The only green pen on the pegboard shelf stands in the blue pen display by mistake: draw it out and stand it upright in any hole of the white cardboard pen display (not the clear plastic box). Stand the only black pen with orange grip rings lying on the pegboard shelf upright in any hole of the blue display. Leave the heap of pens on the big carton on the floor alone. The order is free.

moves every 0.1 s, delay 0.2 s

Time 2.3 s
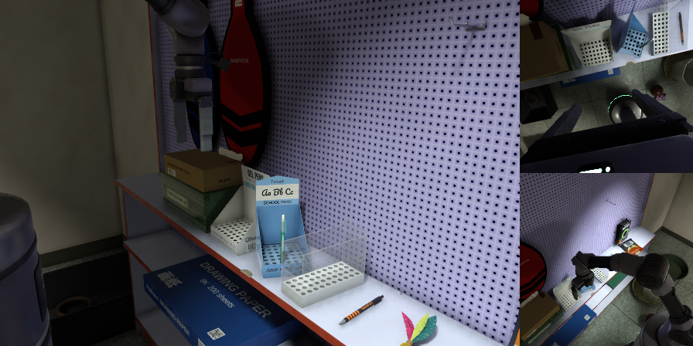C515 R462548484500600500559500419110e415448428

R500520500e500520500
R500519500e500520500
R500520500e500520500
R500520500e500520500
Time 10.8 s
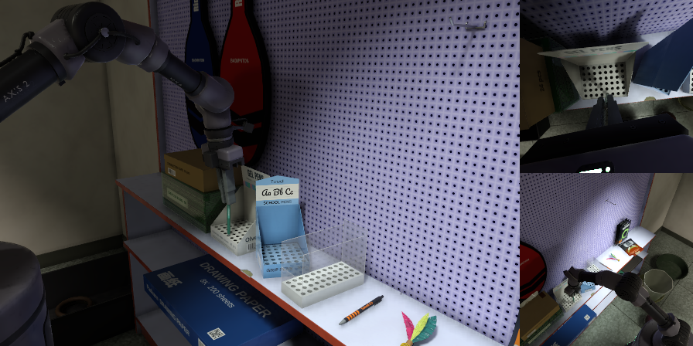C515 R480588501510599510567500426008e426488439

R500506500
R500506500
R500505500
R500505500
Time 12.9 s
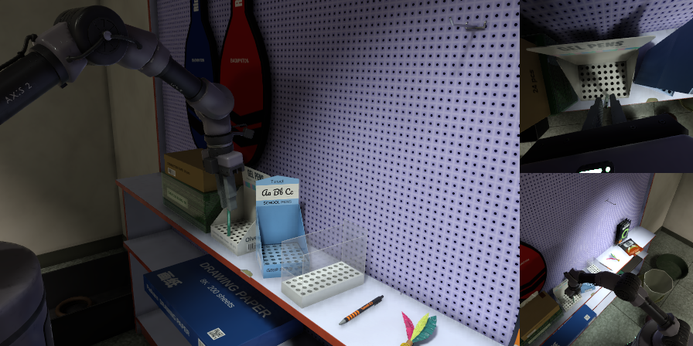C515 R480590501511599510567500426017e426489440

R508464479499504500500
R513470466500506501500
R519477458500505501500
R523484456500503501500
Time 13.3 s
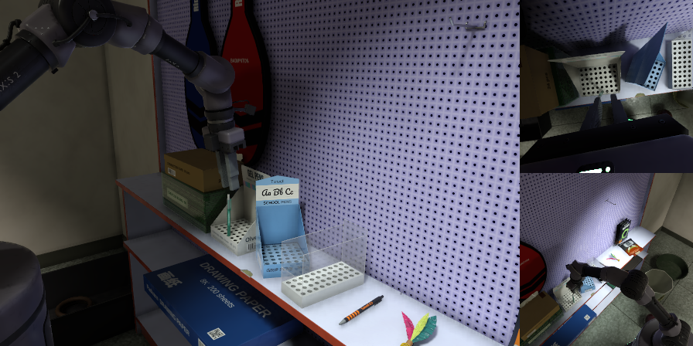C515 R482575494511599510564500423021e424481434

R527491456500500501500
R531497457500498500500
R532502459500497500500
R533505460501496500500
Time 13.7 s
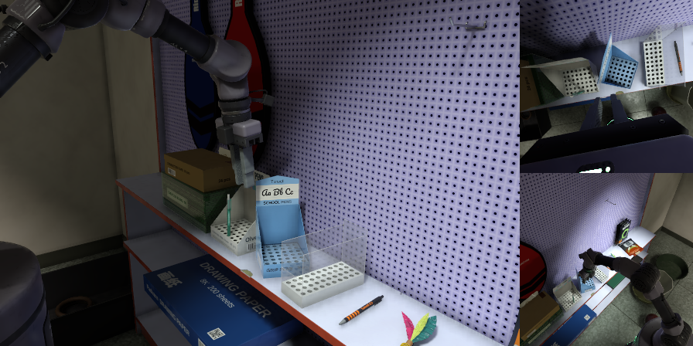C515 R493568475510599511562502422021e426475423

R535507461502496500500
R535508461502496499500
R535509463502497498500
R536510463502498498500
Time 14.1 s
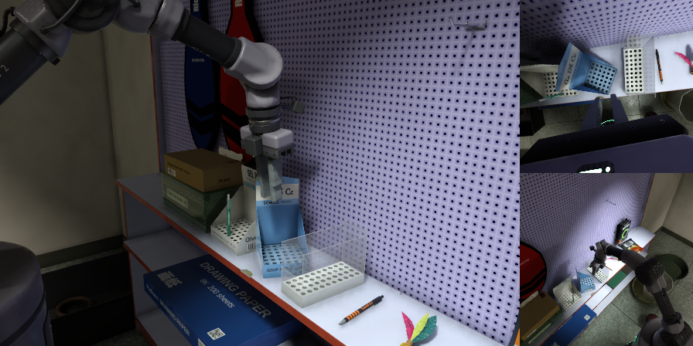C515 R508571458509599514567505426021e434477415

R536511463502498497500
R536514464502499496500
R536517467502500496500
R536522469502500496500
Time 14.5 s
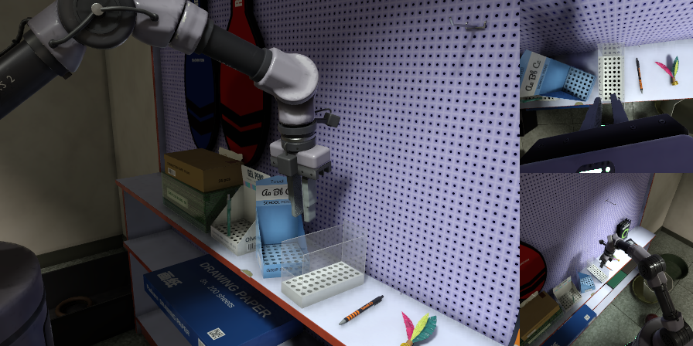C515 R524575441511598518570505429021e443483407

R535529475502501497500
R532535480501502497500
R528541488
R524543494500502498500
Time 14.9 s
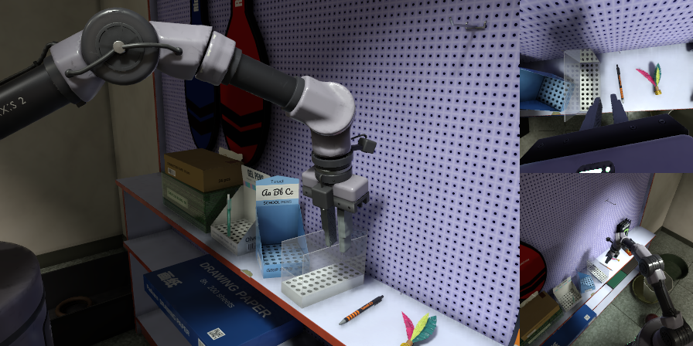C515 R539586429515597521570505429021e453494400

R519542499
R514538503501502498500
R509531505
R506522505
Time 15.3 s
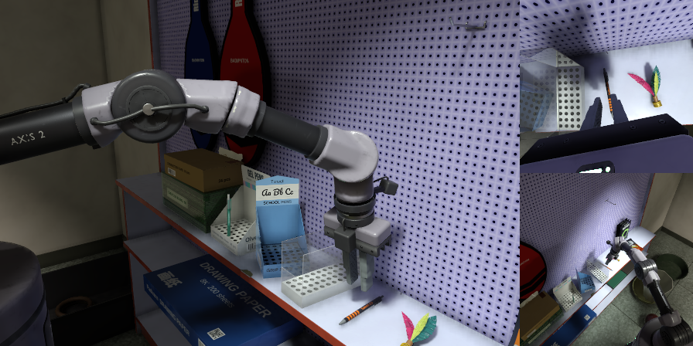C515 R548604426516597521568504427021e461514399

R504512504
hold
R500500501500500499500
hold
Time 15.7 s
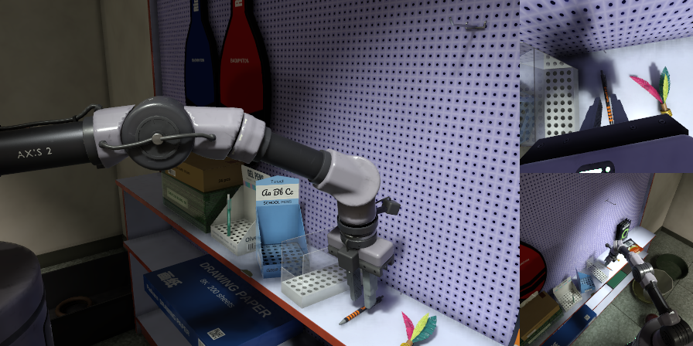C515 R550612427517596521568504427021e463524400

R500500500
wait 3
R500501500
R501503501501500501500
R502504501502500501500
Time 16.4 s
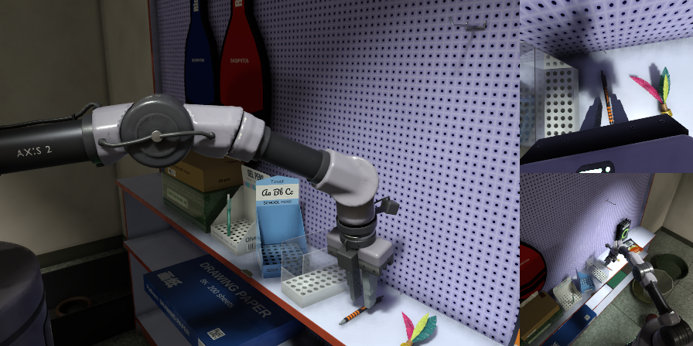C515 R550612427518596521568504427021e463523400

R502505501502500501500
R501505501
R501505501501499500500
R501505501
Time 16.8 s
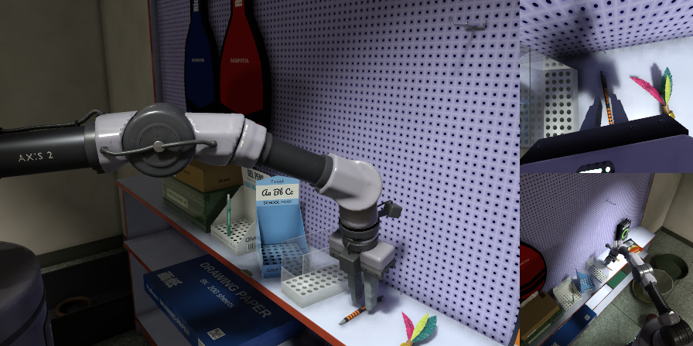C515 R551614428517596523568506427021e464527399

R501505501
R501505501
R501505501
R500505501
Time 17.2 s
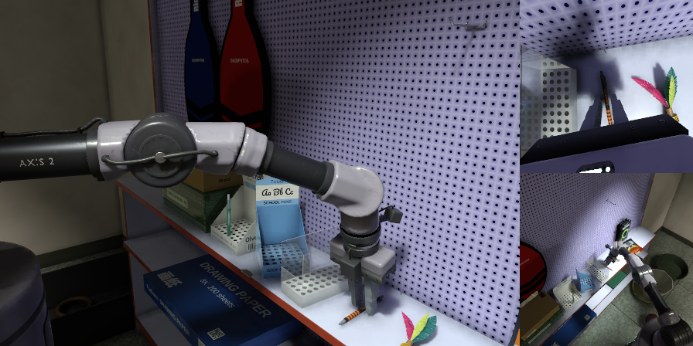C515 R551616428516596524568507427021e464530399

R500505501
R500500500
hold
hold
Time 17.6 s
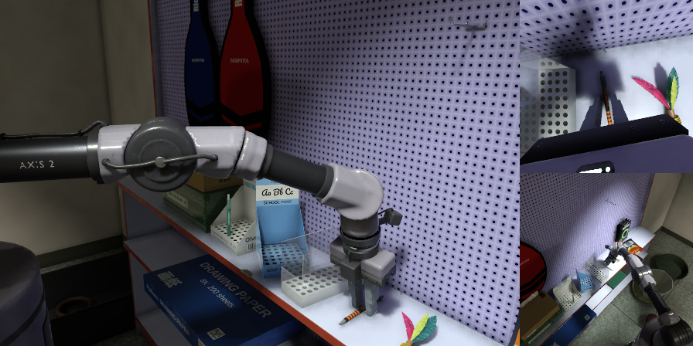C515 R551617428517596524568506427021e464532399

hold
hold
hold
R500500500500500500479
hold
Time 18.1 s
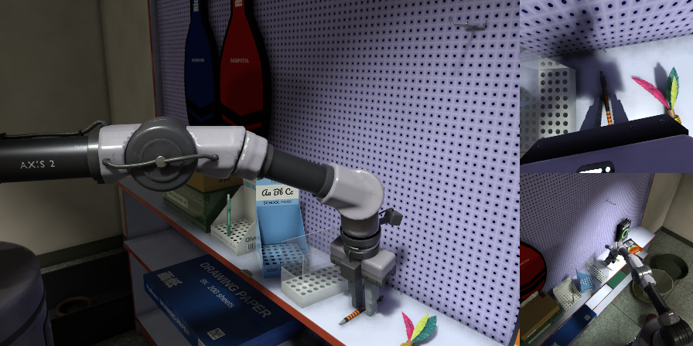C515 R551617428516596524568507427021e464531399

hold
hold
hold
hold
hold
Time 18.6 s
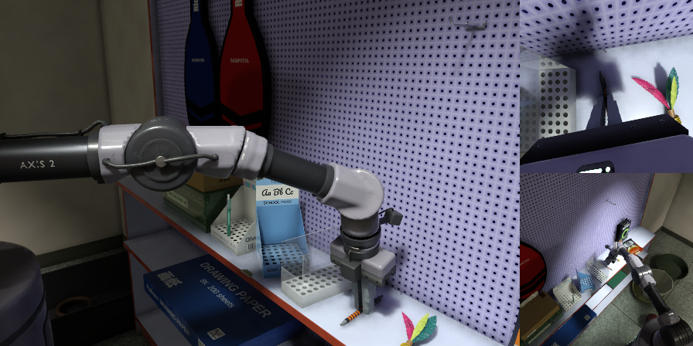C515 R551617428516596524568507427007e464531399

hold
R497492498
R495482496
R494472495497502497500
R495466497494503493500
R496461500493503488500
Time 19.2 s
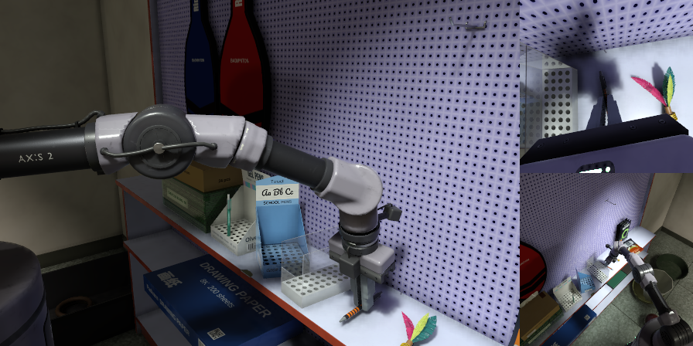C515 R550613427517596524568506427007e464525399

R497460502494503485500
R496461505496502484500
R495463507498502483500
R493467510501501483500
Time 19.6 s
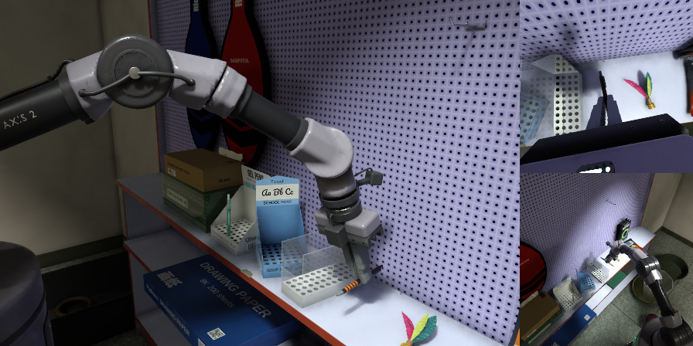C515 R549597427534593516564489424007e455500402

R490471513503500483500
R488474516506499483500
R486476517507498484500
R484478518509497485500
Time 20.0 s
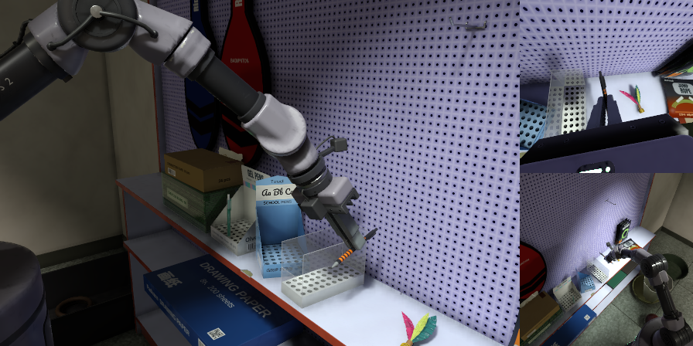C515 R546582431557580515558473423007e443482403

R482480522511497486500
R480482524513496488500
R480484523514495488500
R481486522515494489500
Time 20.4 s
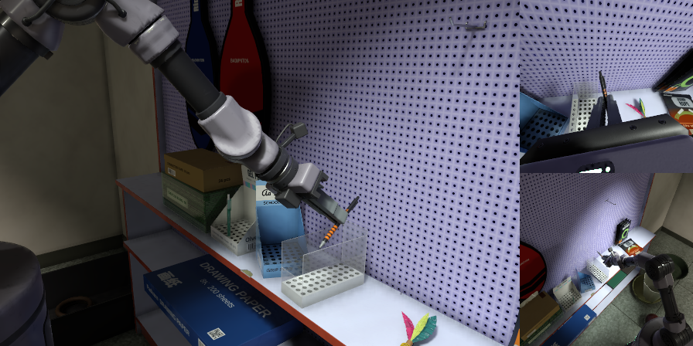C515 R538572439574562527554471421007e435473403

R481489521516494490500
R482492520516493490500
R483495518516493491500
R485500516516493492500
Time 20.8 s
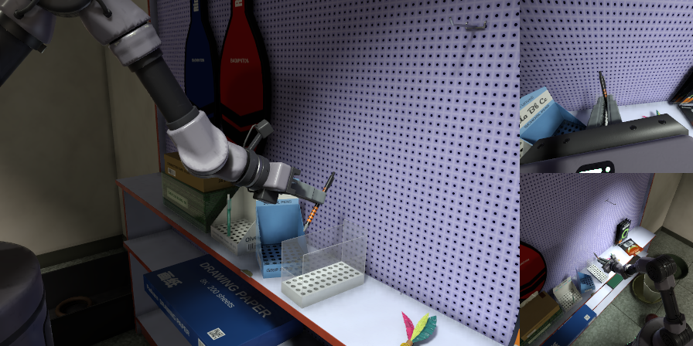C515 R529566449579542544555479419007e432471404

R486504515516493493500
R487509513516493493500
R488513511516493493500
R490519509516492493500
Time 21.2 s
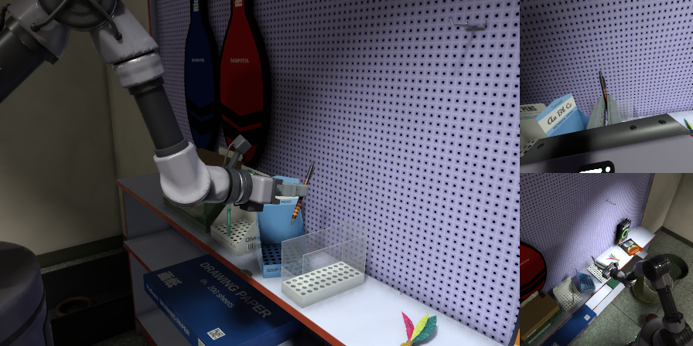C515 R522565456578521559561492421007e438477406

R492524507515492492500
R493526506514492491500
R493527505513492489500
R493528504511493488500
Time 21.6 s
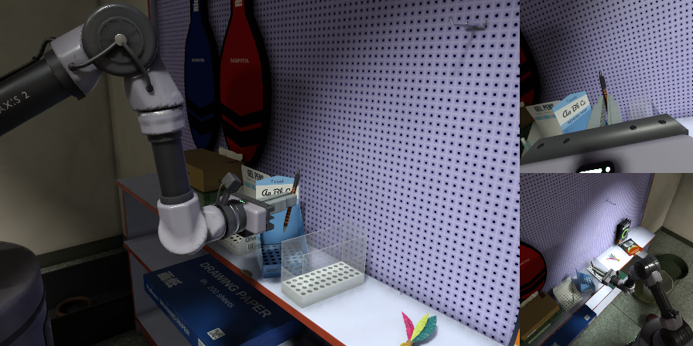C515 R516572461572499569569502428007e451495408

R494528503509494488500
R495526501506496492500
R498522500503498496500
R499512500
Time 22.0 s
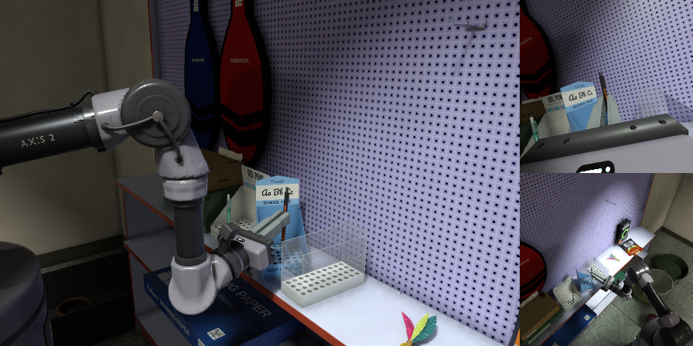C515 R513583463562476575577501437007e461521409

R500505499
hold
hold
hold
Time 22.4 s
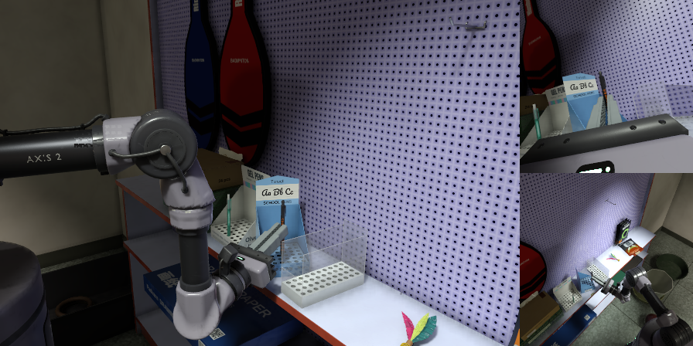C515 R512589463559471575579500438007e462530409

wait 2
R500501500
R500503500
R501505500
R500505500
R500505500
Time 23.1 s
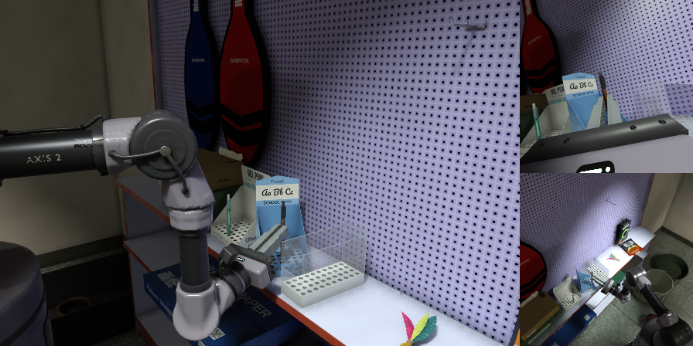C515 R512590463559471575579500438007e462530409

R500505500
R500506500
R500505500
R500505500
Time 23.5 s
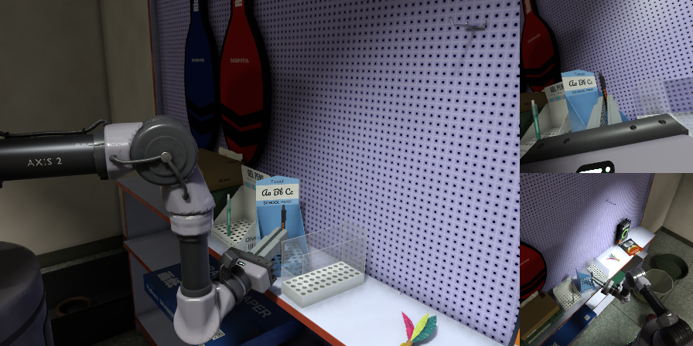C515 R513592463559471575579500438007e462533409

R500505500
R500505500
R500505500
R500506500
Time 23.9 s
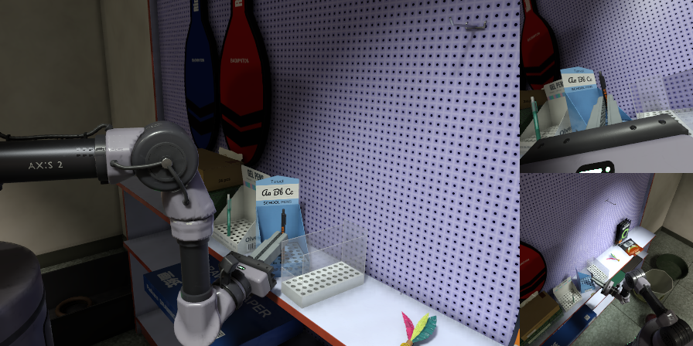C515 R513594463559471575579500438007e462535409

R500508500
R501501500
hold
R500501500
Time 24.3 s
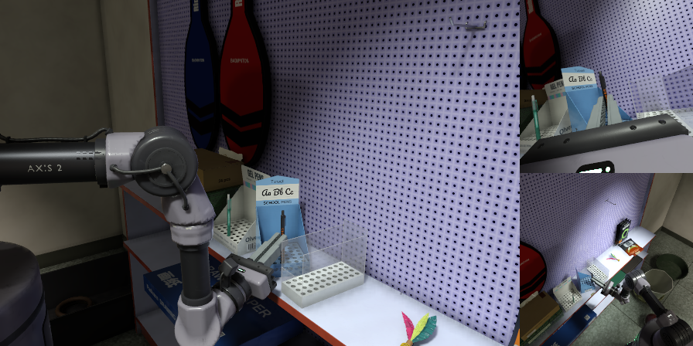C515 R512595463559469575579500438007e462537409

hold
hold
hold
hold
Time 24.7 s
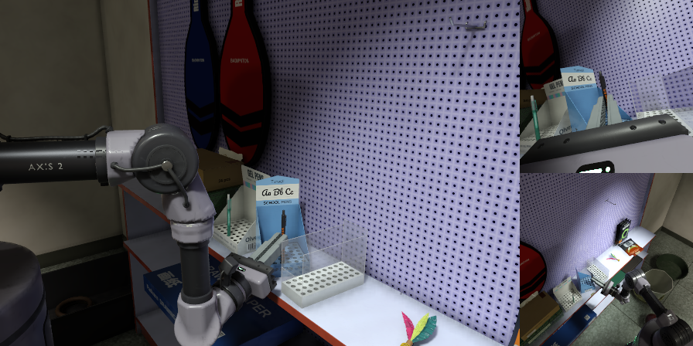C515 R513595463559471575579500438007e462536409

R501501499
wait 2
R500502500
R499502500
R499503501
R499505501
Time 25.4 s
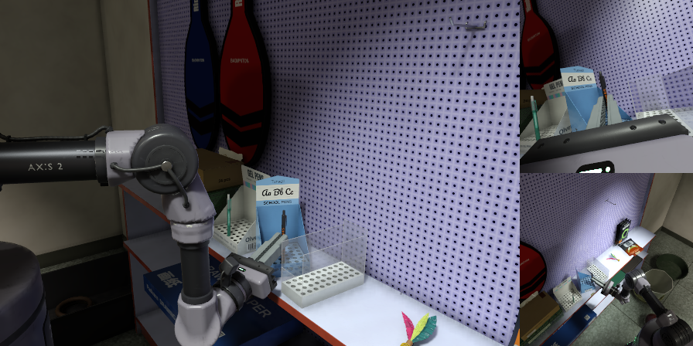C515 R513595463559471575579500438007e462536409

R500507500
R500509500
R501501501499500501500
hold
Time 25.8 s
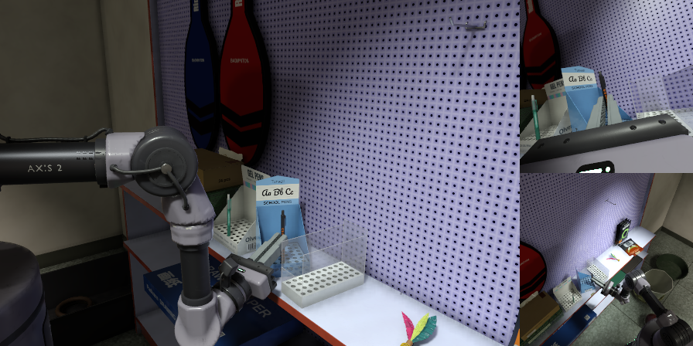C515 R512595463559469575579499438007e462537409

R500501500
hold
R500500500
hold
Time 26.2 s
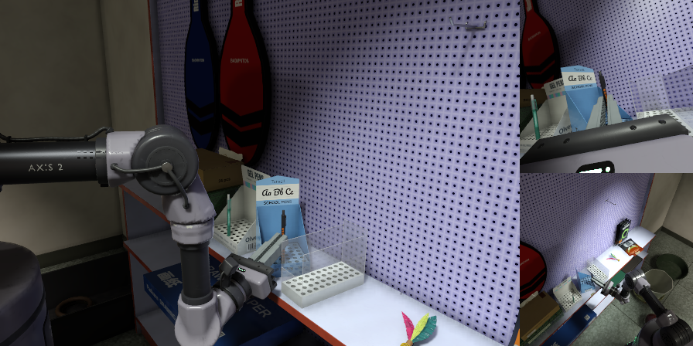C515 R513595463559471575579500438007e462536409

R500500500500500501500
R500500501
hold
R500500501
R500501500
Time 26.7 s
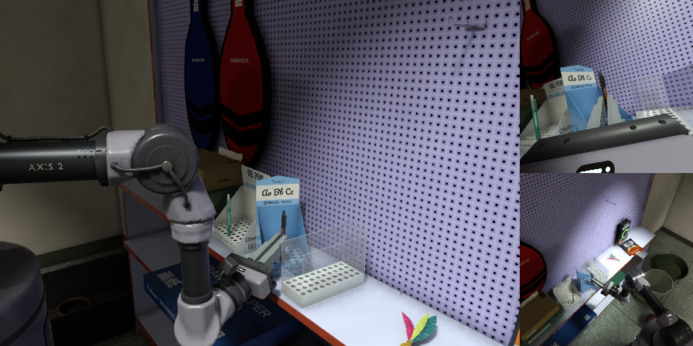C515 R513595463559472575579500438007e462536409

R500501499
R500501499
R500502499
R500503500
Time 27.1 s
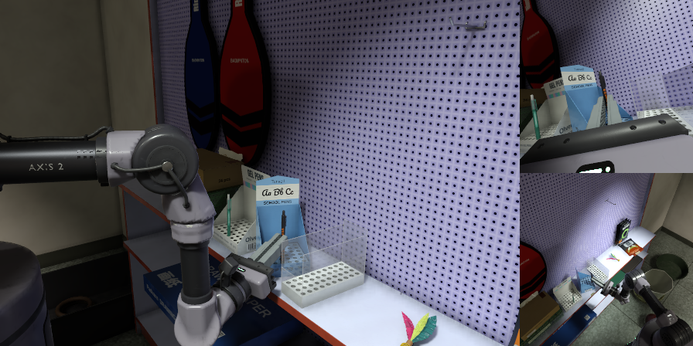C515 R513596463559472575579500438007e462536409

R500504500
R499505500
R500504500
R500503500
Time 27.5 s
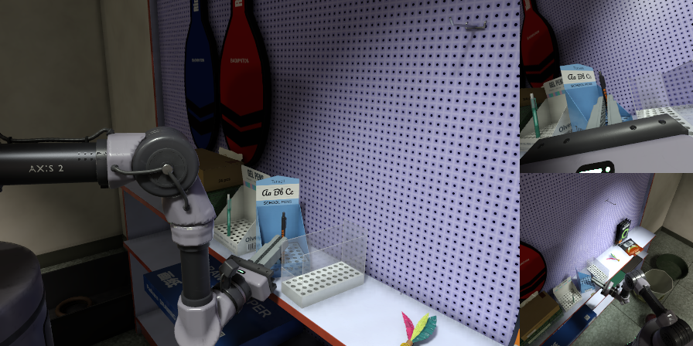C515 R513597463559472575579500438007e462537409

R500502500
hold
hold
R500500500500500500510
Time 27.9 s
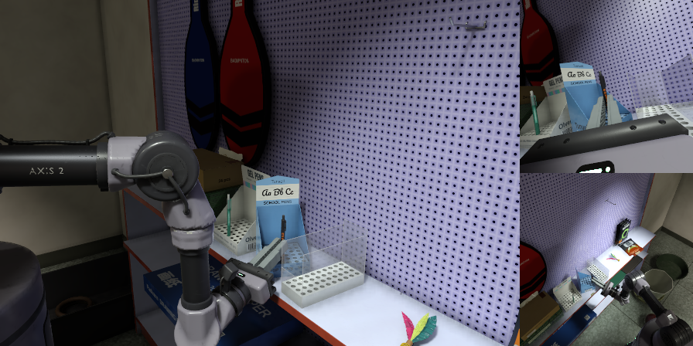C515 R512598463559472575579500438007e462539409

hold
hold
hold
hold
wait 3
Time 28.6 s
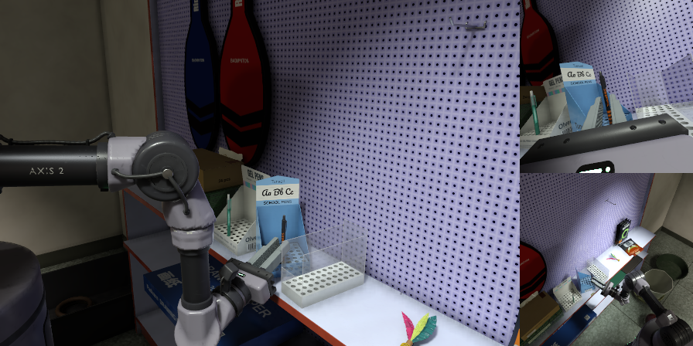C515 R513598463559472575579500438017e462539409

hold
R494502492
R487501484
R484489479
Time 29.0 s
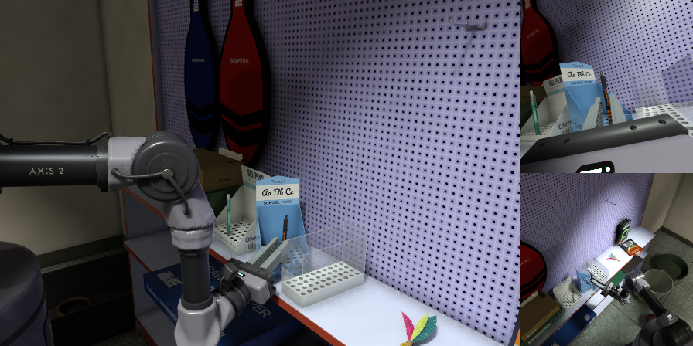C515 R513598463559472575579500438017e462539409

R484477479
R488476484
R492481490
R496489496
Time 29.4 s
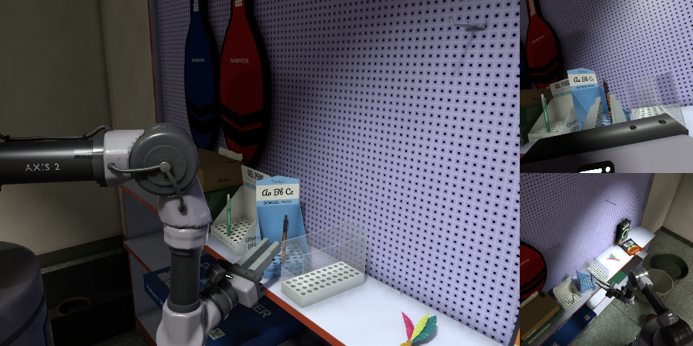C515 R506594455560472575578500438017e464533403

R499496499
hold
hold
R496499495500500500525
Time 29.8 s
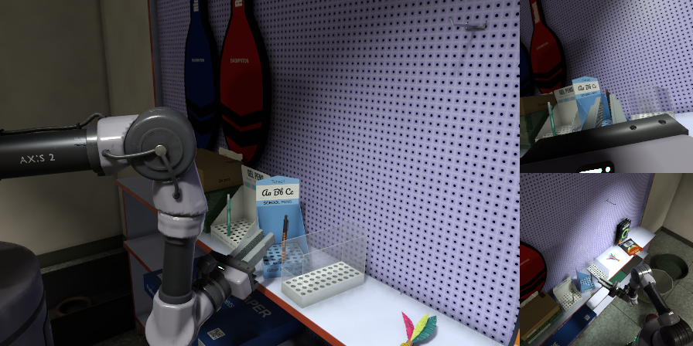C515 R504589452560472575578500438017e464528401

R492498489
R489496484
R486495483
R488496485
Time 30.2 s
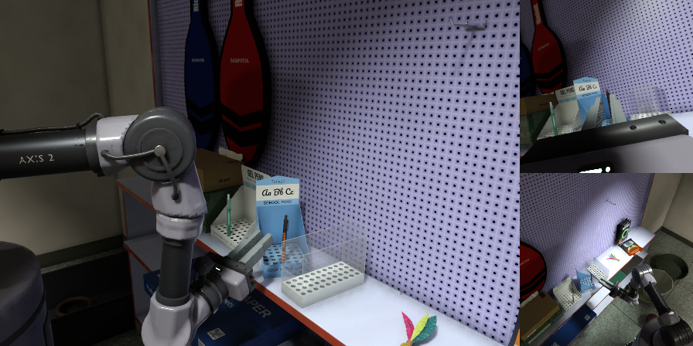C515 R502588450560472575578500438017e464528399

R492497490
R496499495
hold
hold
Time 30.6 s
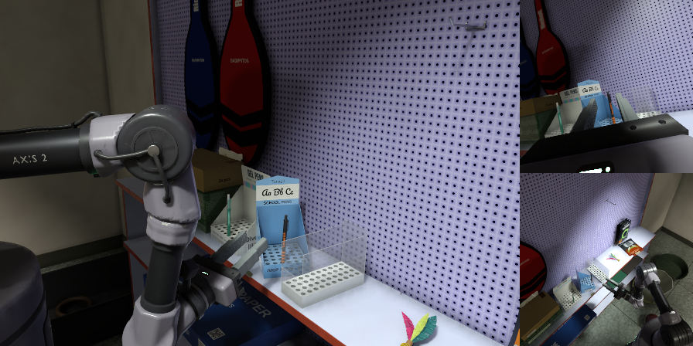C515 R497587444560472575578500438042e464526393

hold
hold
hold
hold
